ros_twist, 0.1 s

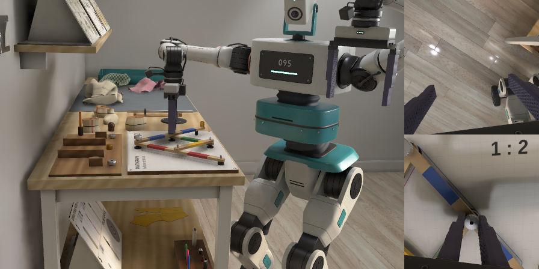R 344 -321 56, 0 0 -100, -79 -61 0, 23. L 426 370 273, 0 0 -100, 0 -100 0, 128. Base. Camera 1542 821 452, -74 -62 -24, -65 76 3

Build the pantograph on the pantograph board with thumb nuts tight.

right_twist: {linear: {x: 0.009, y: -0.006, z: -0.012}, angular: {x: 0.00, y: 0.00, z: -1.97}}
right_gripper: {position: 0.000}
left_twist: {linear: {x: 0.000, y: 0.000, z: 0.000}, angular: {x: 0.00, y: 0.00, z: 0.00}}
left_gripper: {position: 0.128}
cmd_vel: {linear: {x: 0.000, y: 0.000}, angular: {z: 0.00}}
